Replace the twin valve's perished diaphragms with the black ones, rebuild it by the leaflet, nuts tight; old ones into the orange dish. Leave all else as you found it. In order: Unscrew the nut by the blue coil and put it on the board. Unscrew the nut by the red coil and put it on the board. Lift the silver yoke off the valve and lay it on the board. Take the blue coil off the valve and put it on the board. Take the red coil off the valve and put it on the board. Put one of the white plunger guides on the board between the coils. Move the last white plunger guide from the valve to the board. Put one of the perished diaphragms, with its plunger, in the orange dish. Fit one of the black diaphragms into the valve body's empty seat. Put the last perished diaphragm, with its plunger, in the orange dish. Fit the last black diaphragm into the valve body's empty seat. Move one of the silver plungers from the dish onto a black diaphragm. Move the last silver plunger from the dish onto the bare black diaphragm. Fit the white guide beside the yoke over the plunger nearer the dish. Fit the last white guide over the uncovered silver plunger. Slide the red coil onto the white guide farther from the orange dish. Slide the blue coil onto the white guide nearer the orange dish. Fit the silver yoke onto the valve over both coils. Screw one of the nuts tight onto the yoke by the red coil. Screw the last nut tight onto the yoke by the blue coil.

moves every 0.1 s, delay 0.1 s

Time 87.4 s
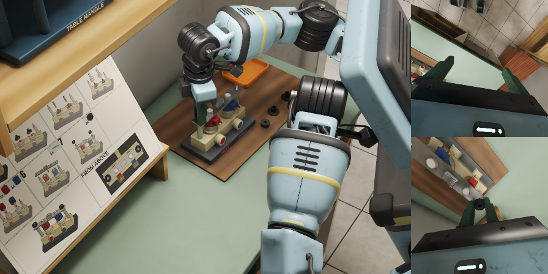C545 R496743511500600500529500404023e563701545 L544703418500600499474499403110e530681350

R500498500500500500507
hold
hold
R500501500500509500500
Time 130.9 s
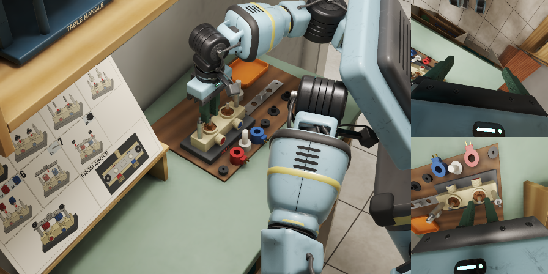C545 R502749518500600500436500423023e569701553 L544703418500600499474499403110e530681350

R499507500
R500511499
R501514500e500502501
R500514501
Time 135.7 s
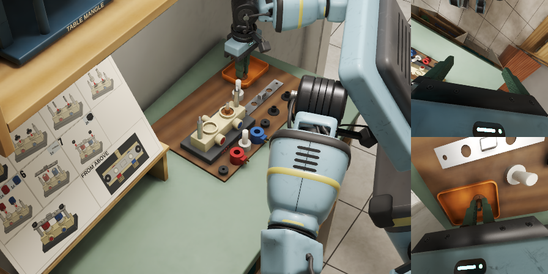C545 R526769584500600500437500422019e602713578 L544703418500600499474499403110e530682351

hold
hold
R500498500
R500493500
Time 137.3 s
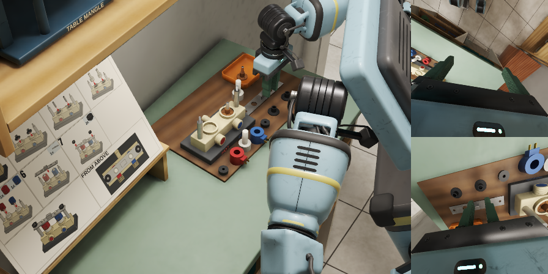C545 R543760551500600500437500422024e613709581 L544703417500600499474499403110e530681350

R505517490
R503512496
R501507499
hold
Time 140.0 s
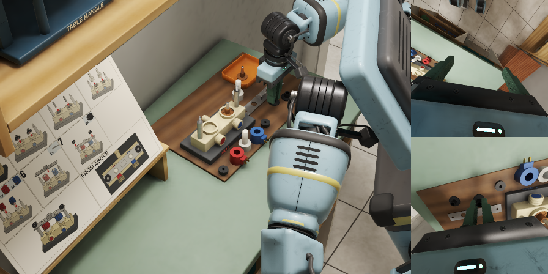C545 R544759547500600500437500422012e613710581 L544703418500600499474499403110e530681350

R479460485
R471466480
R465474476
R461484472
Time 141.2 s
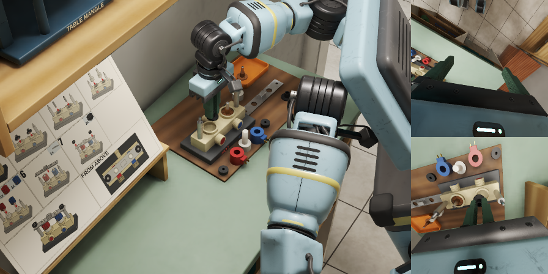C545 R503748519501600500437500422012e571700554 L544703417500600499474499403110e530681351

R498512499
R500507501
R500504501
R500502500
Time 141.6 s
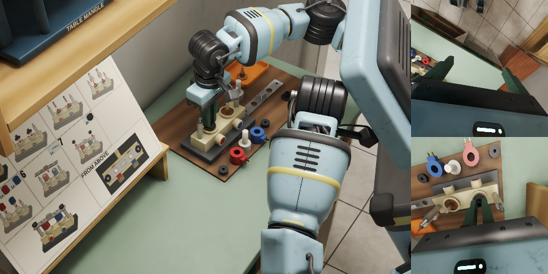C545 R502753518500600500437500422012e569703553 L544703418500600499474499403110e530681350

hold
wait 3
R501501500
R501503500
R500504500
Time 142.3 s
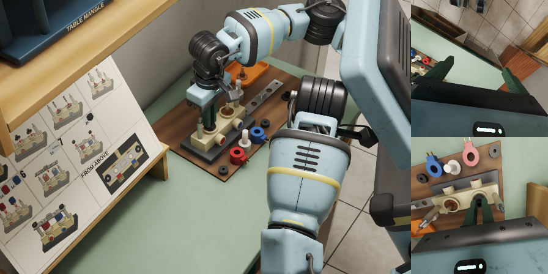C545 R502754518500600500437500422012e569703554 L544703418500600499474499403110e530681350

R500505500
R500505500
R500505500
R500504500
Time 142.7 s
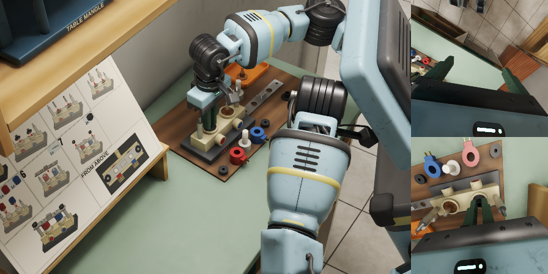C545 R502756518500600500437500422012e569704554 L544703418500600499474499403110e530681350

hold
hold
R500501500500500500512
hold
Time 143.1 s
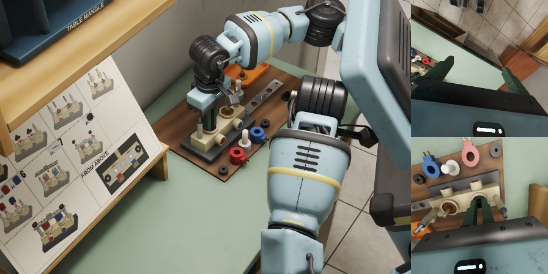C545 R502756518500600500437500422013e569705554 L544703418500600499474499403110e530681350

hold
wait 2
R500499501
R501496501
R501489501
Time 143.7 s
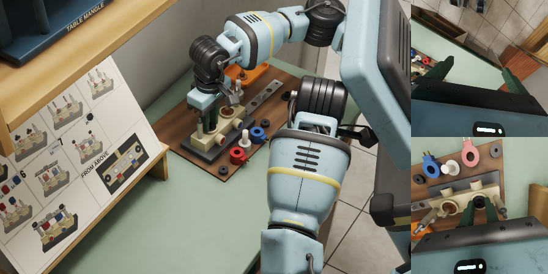C545 R502756518500600500437500422024e569705554 L544703418500600499474499403110e530681350

R503483503
R508478510
R514477518
R519483524
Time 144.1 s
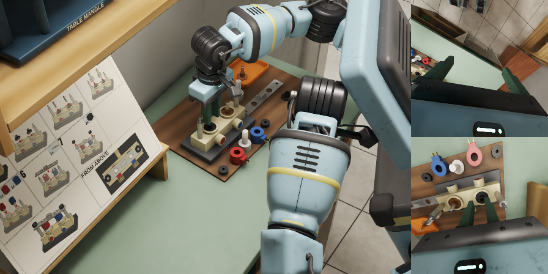C545 R504750520500600500437500422024e571702556 L544703417500600499474499403110e530681350

R521492526
R518501522500501499500e518499516
R512506515
R505508507
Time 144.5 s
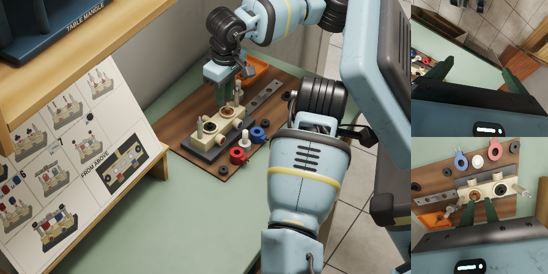C545 R512746530500600500437500423024e580700563 L544703418500600499474499403110e530681350

R501507503
R500504500
hold
hold
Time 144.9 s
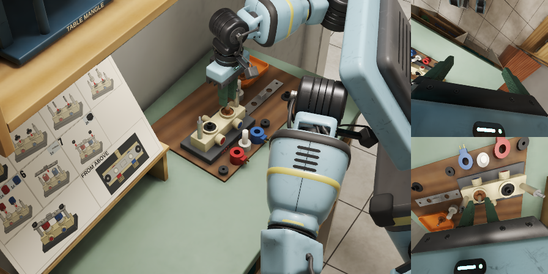C545 R513748532501600500436500423024e582701565 L544703418500600499474499403110e530681350

R500501500
R500503499
R500507499
R500511500
R500514500
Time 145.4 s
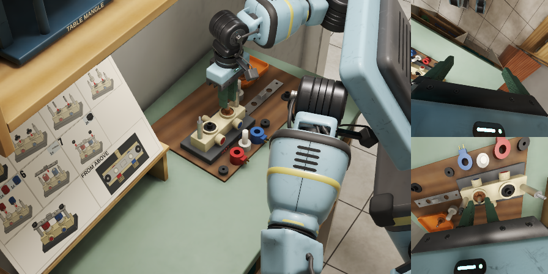C545 R513750532501600500437500423024e582702565 L544703418500600499474499403110e530681351

R500515500
R500512501
R500508501
hold
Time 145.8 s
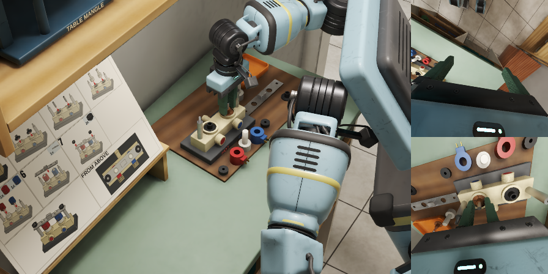C545 R513756532501600500436500423024e582705566 L544703418500600499474499403110e530681351

hold
R500500499500500500486
hold
R500500500
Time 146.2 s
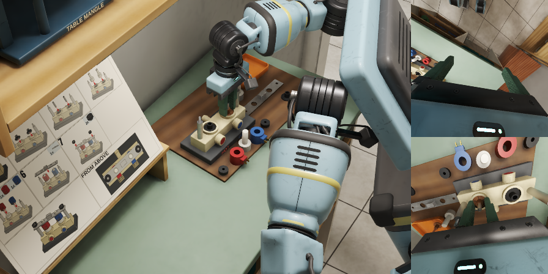C545 R513756532501600500436500423017e582705566 L544703418500600499474499403110e530681351

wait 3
R500499500
R500497500
R500493500
R500489500
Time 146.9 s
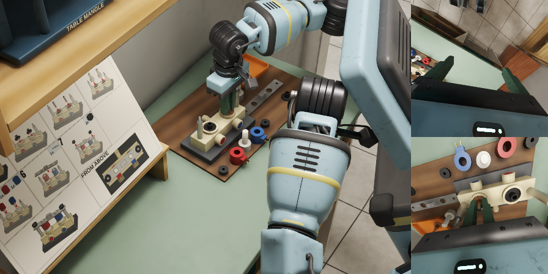C545 R513756532501600500436500423013e582705566 L544703418500600499474499403110e530681350

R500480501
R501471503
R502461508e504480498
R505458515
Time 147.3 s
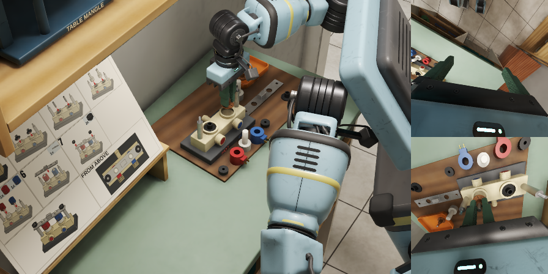C545 R513747533500600500436500423013e582702565 L544703418500600499474499403110e530681350

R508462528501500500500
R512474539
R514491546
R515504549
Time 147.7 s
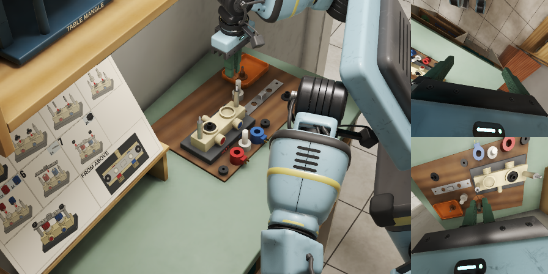C545 R517732544500600500437500423014e587696567 L544703417500600499474499403110e530681350

R514514547
R514520546
R513526544e523512513
R513529543
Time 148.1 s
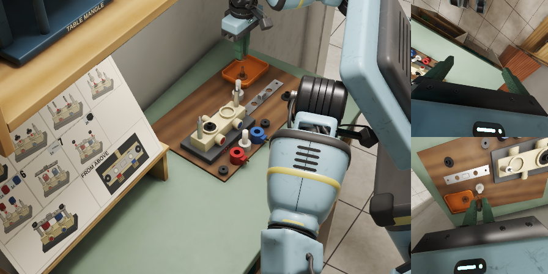C545 R524737564501600500437501423013e597700574 L544703418500600499474499403110e530681350

R512531540
R512534538
R510536534
R509536530
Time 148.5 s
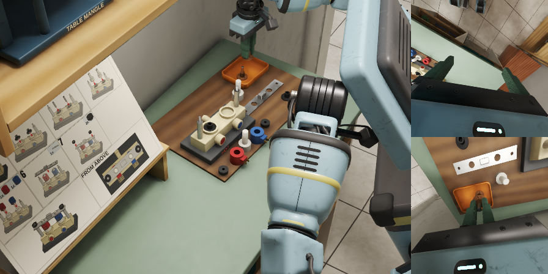C545 R529751582501600500437501423013e605706578 L544703418500600499474499403110e530681350

R507534522
R504528514
R502520506
R501513501
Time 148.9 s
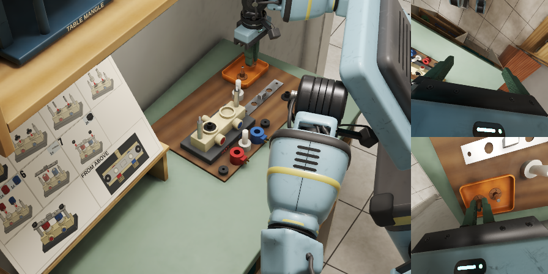C545 R533765592501600500437501423013e608712580 L544703418500600499474499403110e530681350

R500508500
R500504500
hold
hold
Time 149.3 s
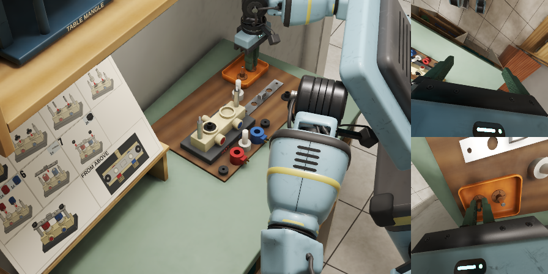C545 R533769592501600501437501423013e608714580 L544703418500600499474499403110e530681350

R500500500
hold
R500500500500499500511
hold
hold
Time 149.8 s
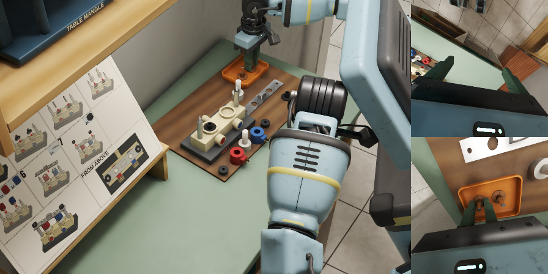C545 R533769592501600501437501422024e608714580 L544703418500600499474499403110e530681350

hold
R500499500
R500494500
R501487499e502493500
R504477495e505490502
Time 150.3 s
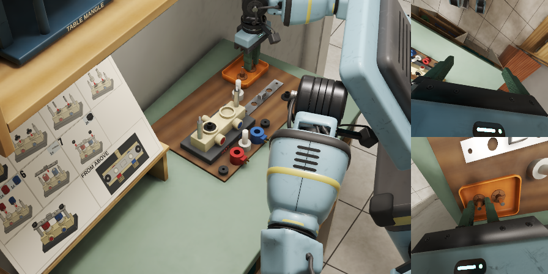C545 R533766592501600501437501422024e608712580 L544703418500600499474499403110e530681350

R508470490e508489501
R517471479
R525478468
R530492462
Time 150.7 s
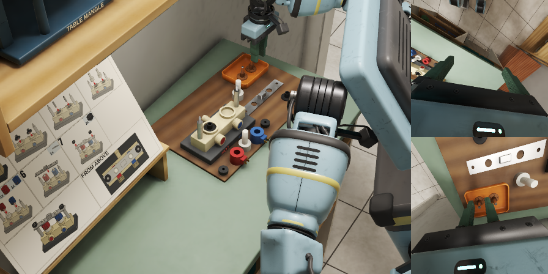C545 R538756585500600501437501422024e612709581 L544703418500600499474499403110e530681350

R532505460
R530515462
R527521465
R520523474
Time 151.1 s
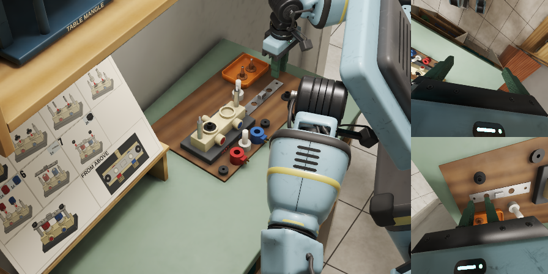C545 R551759569500600501437501422024e624711583 L544703418500600499474499403110e530681350

R513520483
R506516492
R502510498499500500500
R500505500
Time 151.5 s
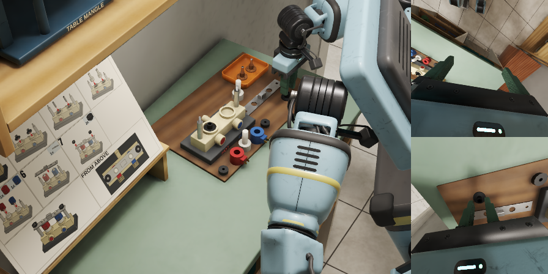C545 R556766562501600501437501422024e628714584 L544703418500600499474499403110e530681350

hold
hold
R500501500
R500503500
R500505500
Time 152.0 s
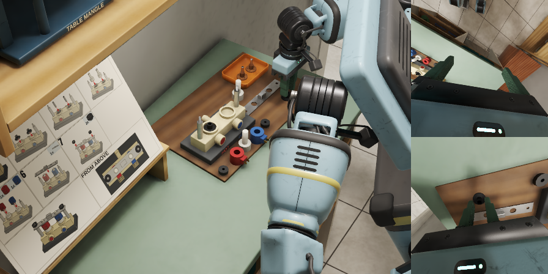C545 R556767562500600500437501422024e629714584 L544703418500600499474499403110e530681350

R500507500
R500506500
R500505500
hold
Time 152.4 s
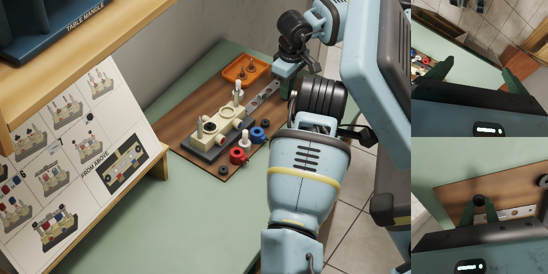C545 R555770563500600500437501422024e629715584 L544703418500600499474499403110e530681350

hold
R500500500500500500486
hold
hold
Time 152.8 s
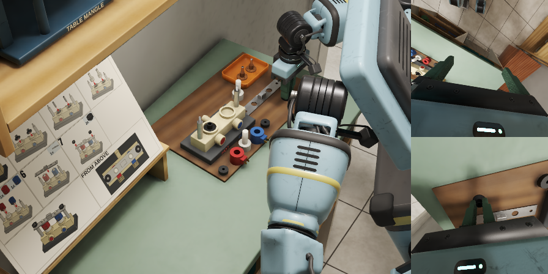C545 R556770563500600500437501422013e629715584 L544703418500600499474499403110e530681350

hold
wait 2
R500498500
R500494500
R498486498
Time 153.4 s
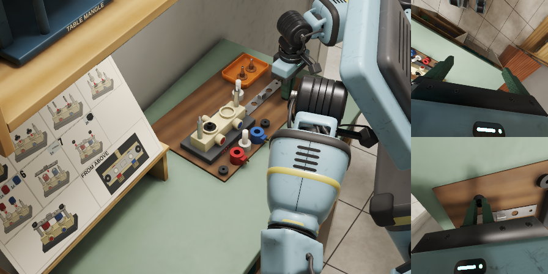C545 R556769563501600500437501422012e629715584 L544703418500600499474499403110e530681350

R494478495e492491499 Le500500500
R486468491e484486498
R480461486
R474458481
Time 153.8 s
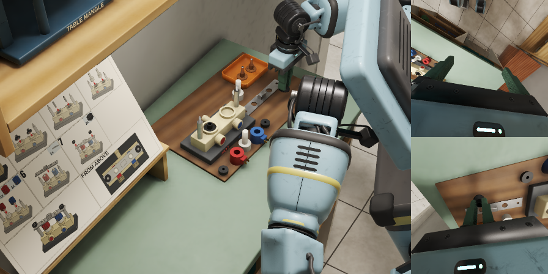C545 R551759560500600500437500422012e625712583 L544703418500600499474499403110e530681350

R471459479
R468461477
R466465475
R463469473e459477480
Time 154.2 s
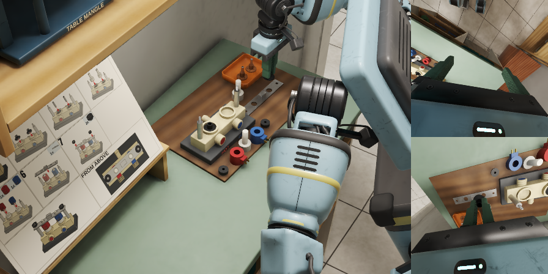C545 R538741550500600500437500422012e609704580 L544703418500600499474499403110e530681350

R462475471
R460488470
R460505471
R469526478
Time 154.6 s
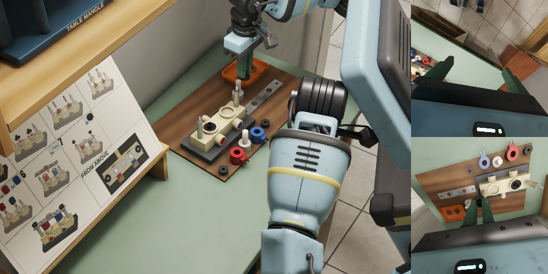C545 R521733538501600500437501422012e591696570 L544703417500600499474499403110e530681350

R480540486
R490541494
R496533497
R500522499e501505502
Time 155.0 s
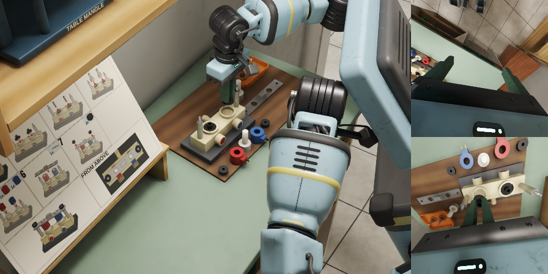C545 R513748532501600500437501422012e582701565 L544703418500600499474499403110e530681350

R501513500e502501502
R500505500e501501501
R500504500e501502501
Re501502501
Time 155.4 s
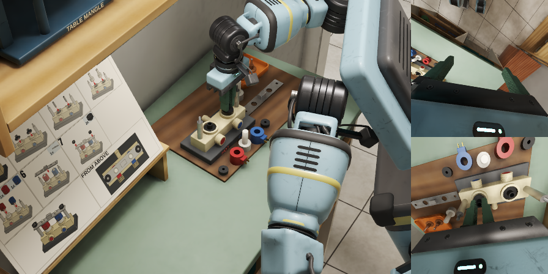C545 R513753532500600500437500422012e582703565 L544703418500600499474499403110e530681350

hold
hold
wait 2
R500501501
R500503501
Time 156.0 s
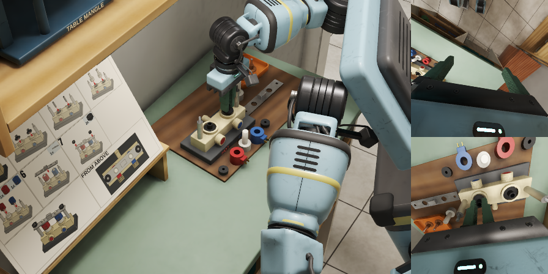C545 R513754532500600500437500422012e582704566 L544703418500600499474499403110e530681350

R500504500
R500505500
R500505500
R500507500
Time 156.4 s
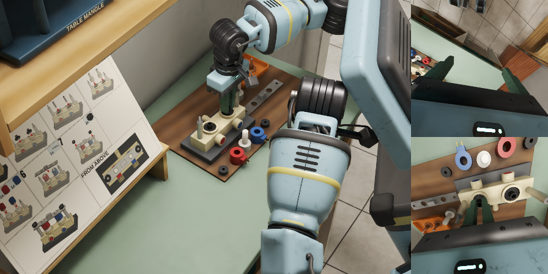C545 R513755532500600500437500422012e582704566 L544703417500600499474499403110e530681350

R500505500
hold
hold
R500501500500500500512
hold
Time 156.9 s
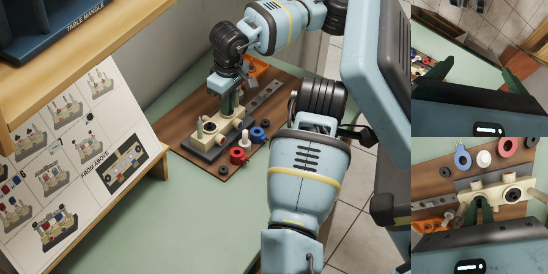C545 R513756532500600500437500422012e582705566 L544703418500600499474499403110e530681350

hold
R500501499
R500500499
R500497499
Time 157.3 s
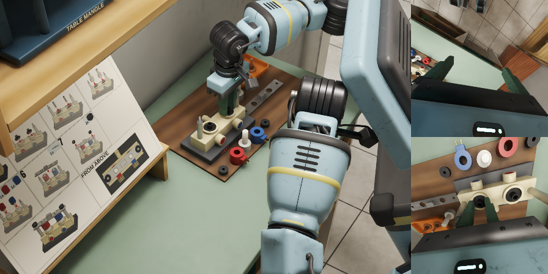C545 R513756533500600500437500422024e582705566 L544703418500600499474499403110e530681350

R500492499
R500485500
R500480500
R500476501
